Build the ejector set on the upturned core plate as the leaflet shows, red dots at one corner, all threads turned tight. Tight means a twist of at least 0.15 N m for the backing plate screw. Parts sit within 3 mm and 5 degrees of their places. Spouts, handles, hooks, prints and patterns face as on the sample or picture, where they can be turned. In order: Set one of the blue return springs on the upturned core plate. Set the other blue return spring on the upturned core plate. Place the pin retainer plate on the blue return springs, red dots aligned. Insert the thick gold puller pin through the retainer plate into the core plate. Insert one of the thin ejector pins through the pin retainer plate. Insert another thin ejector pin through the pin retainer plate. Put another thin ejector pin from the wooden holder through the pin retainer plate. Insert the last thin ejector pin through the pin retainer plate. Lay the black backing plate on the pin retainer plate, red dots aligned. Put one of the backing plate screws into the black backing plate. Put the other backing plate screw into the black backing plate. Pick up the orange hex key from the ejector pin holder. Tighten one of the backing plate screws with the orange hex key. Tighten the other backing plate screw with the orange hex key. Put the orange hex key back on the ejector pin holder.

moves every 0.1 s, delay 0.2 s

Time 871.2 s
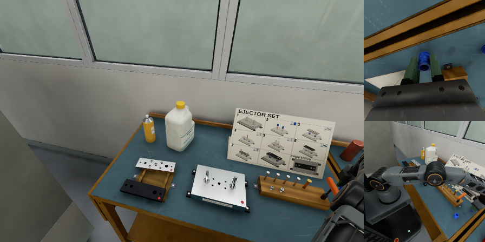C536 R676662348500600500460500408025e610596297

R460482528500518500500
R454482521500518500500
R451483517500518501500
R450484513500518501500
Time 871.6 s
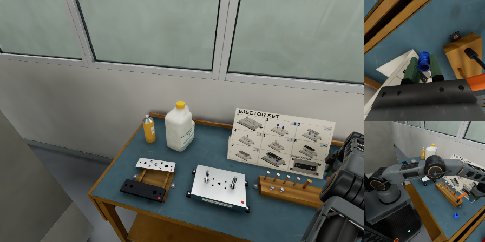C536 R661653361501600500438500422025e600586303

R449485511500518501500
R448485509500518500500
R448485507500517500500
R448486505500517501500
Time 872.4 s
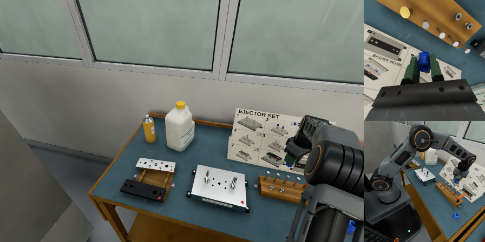C536 R620641368501600500408501461025e578563299

R447487497500518500500
R447489495499518500500
R448489494499518501500
R449490491500518501500
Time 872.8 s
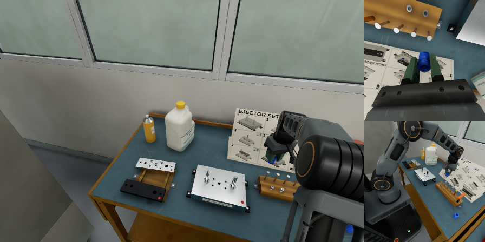C536 R595635367501600500401501490025e565553292

R449491488500518501500
R450493483500518501500
R452494478499518501500
R461498472499516501500
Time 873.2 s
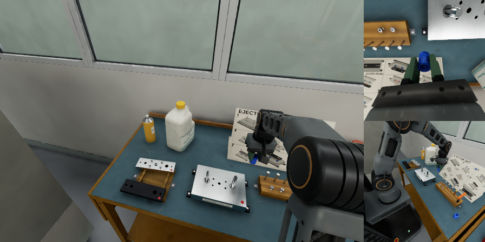C536 R573631362501600500401501516025e556547284

R472502471500514501500
R484508478500510501500
R493512486499506500500
R498510494
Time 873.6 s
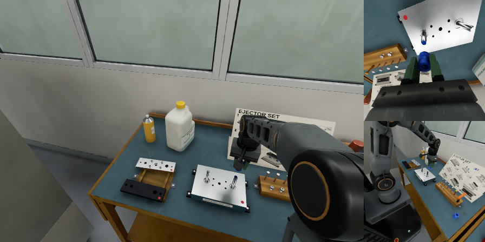C536 R558631351500600500407500538025e552543274

hold
hold
hold
hold
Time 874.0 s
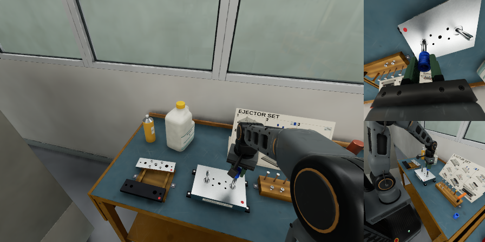C536 R557634348500600499409501541025e552543274

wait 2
R501501501
R502503501
R502505501
R501507500
R500507500
R500508500
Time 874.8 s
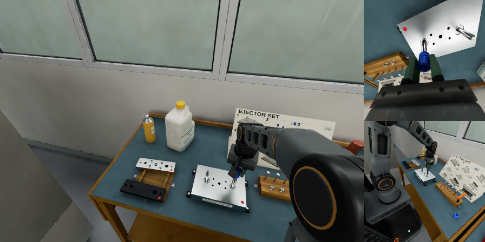C536 R557635349500600499409500541025e552544275

R500512500
R501518500
R501523500
R500525500
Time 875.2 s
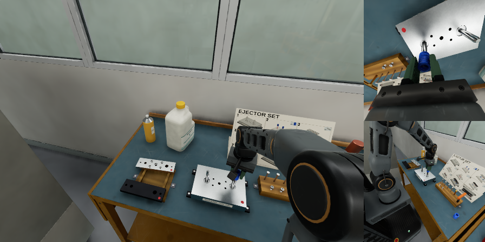C536 R557639349500600499409500541025e552544277

R500525500500500499500
R501524500
R501520500
R501514500
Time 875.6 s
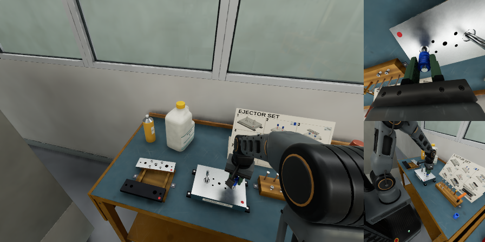C536 R558651348501600499409501541025e552547284

R501508500
hold
hold
R500500500
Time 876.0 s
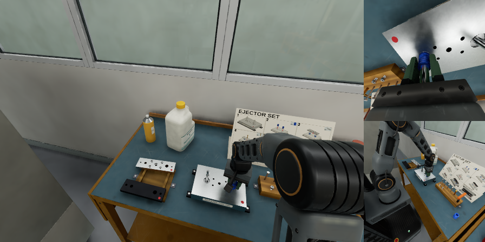C536 R558656348501600499409501541025e553548286

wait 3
R500500500500500500513
hold
R501500500
hold
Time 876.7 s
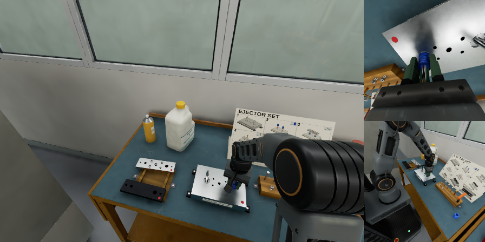C536 R557656348501600499409501541032e553548286

hold
hold
R500489500
R500476500500500500512
R500462499
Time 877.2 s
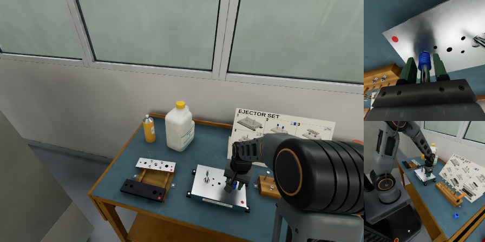C536 R558656348501600499409501541038e553548286

R502456496
R513464484500503500500
R526478471500505500500
R537492468500506501500
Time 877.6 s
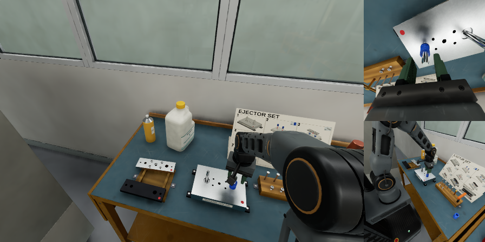C536 R558642348501600499409501541045e552545277

R543499471500506500500
R547502475499507500500
R550504476499507500500
R551505478500506499500
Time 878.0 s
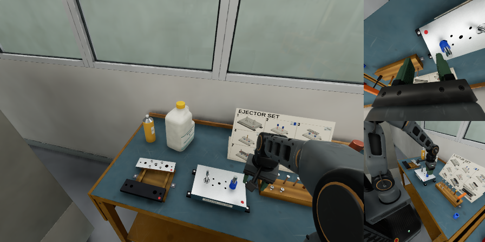C536 R575636335500600500413500549050e554542265

R551506479500506499500
R551506479500507499500
R551507481500506499500
R552507482500506499500
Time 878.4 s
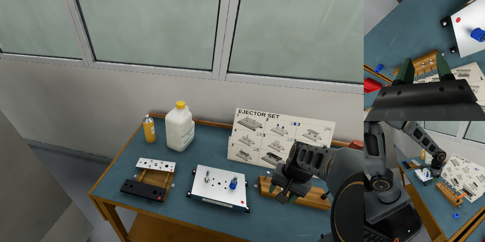C536 R593637327500600500417500556050e557542265

R553508482500507500500
R553508483500507500500
R553509484499506499500
R553510486499506499500
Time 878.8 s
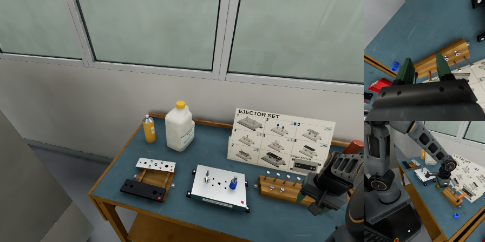C536 R617640318499600500424499565050e568544269

R553511487500506499500
R553512489500506499500
R553513492500507499500
R548515498500506500500
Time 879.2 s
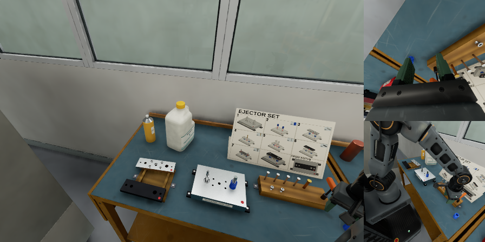C536 R639644313500600500430500571050e582550273

R541516503500505500500
R526518505500504499500
R513517505
R504511503
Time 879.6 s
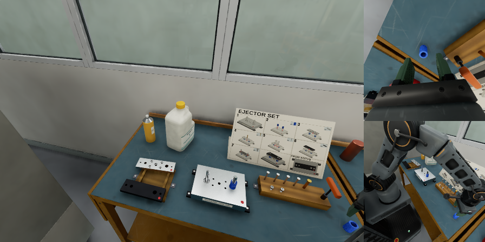C536 R658650312499600500436500577050e594559276

hold
R500501500
hold
hold
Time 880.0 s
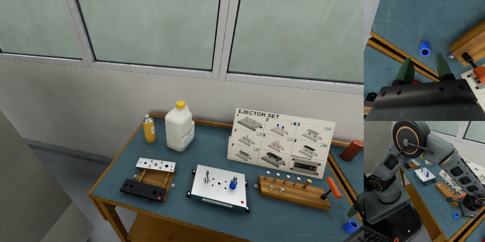C536 R660654313500600500437500577050e596561277

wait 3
R499508500500500500492
R498517500
R498522501
R498522500
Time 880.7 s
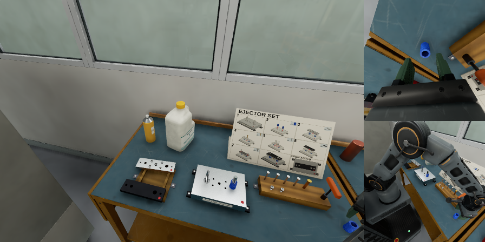C536 R659656313500600500437500577050e596561278

R499520500
R500515500
R500508500
hold
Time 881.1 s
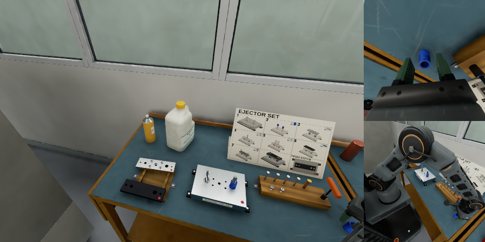C536 R659666314500600500437500577042e599565280

hold
R500500500500500500475
hold
hold
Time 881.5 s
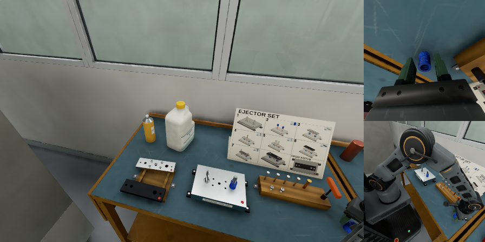C536 R659666314500600500437500577038e600565280

hold
hold
hold
R500489500
R497479499
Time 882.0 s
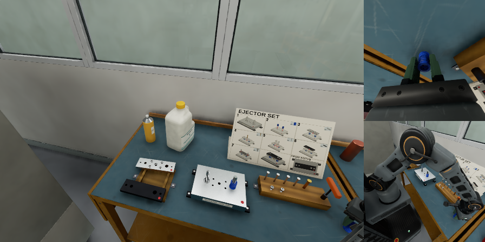C536 R659666314500600500437500577025e600565280

R483474496500501500500
R467476495500503500500
R456478499500504500500
R452482504500503501500
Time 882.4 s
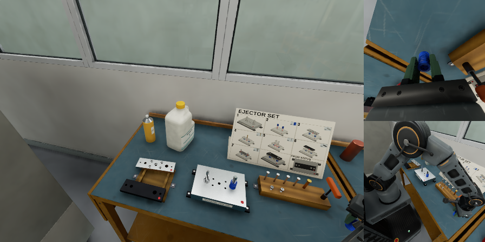C536 R652657312501600500438500579025e592557277

R450485508500503501500
R450486510500503500500
R450487512500503500500
R450487513500504501500
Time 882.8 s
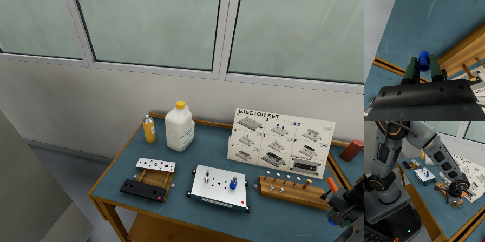C536 R634651314501600500442500581025e581550274

R450487514500504501500
R451488514500503501500
R450489515500503501500
R450489516500504501500
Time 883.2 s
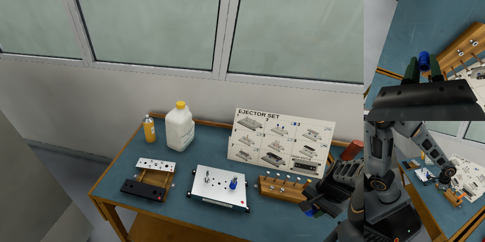C536 R611644320501600500446501584025e565544269

R450488517500504501500
R451489517500503501500
R451489517500503501500
R451490518500503501500
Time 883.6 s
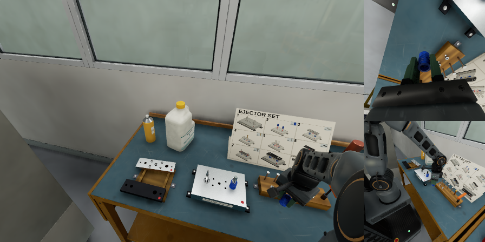C536 R590640326501600500451501587025e556542264

R451490518500503501500
R451490519500504501500
R451490520500504501500
R451491521500503500500
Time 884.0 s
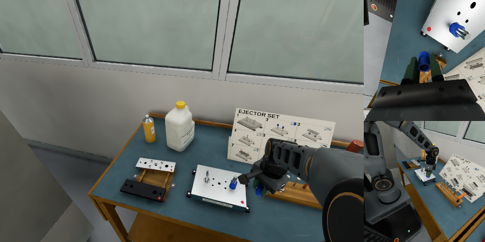C536 R572636332501600500454501589025e553541263

R452492522500503500500
R452492522500504501500
R453493524500504501500
R455495526500503501500
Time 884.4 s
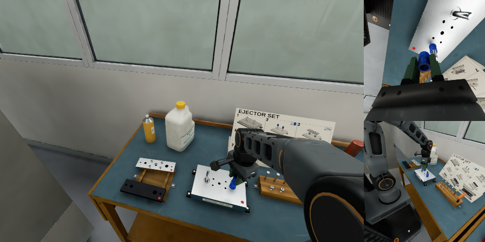C536 R549632342501600499460501592025e550542267

R461498527500503501500
R468502527
R480508520500502500500
R491513512
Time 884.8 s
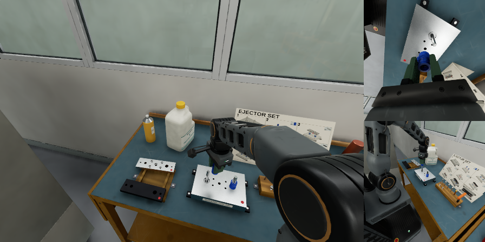C536 R533631352501600499464501593025e546545277

R498509505
R500503502
hold
hold
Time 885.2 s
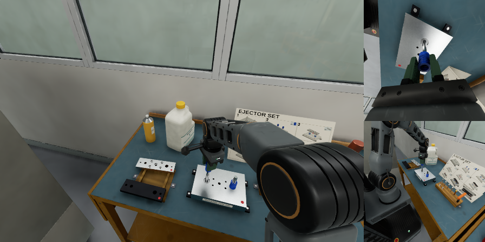C536 R530634355501600499465501594025e544546281

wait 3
R500501500
R501503500501500500500
R501505500
R500505500
R500506500
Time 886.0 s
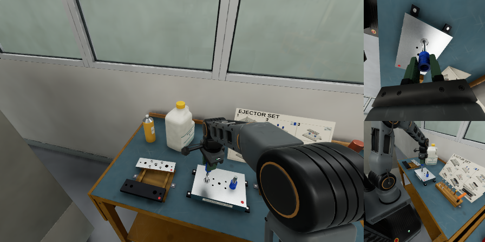C536 R531635355501600500465500594025e544546281

R500507500
R500512500
R500518500
R500522500
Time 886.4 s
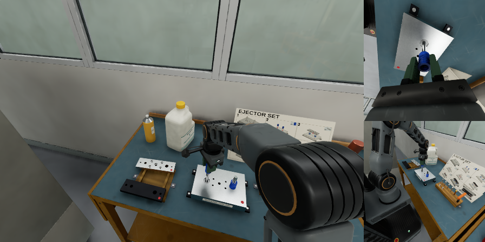C536 R530638355501600500465500594025e544547283

R501524500
R501525500
R500525500
R500520500
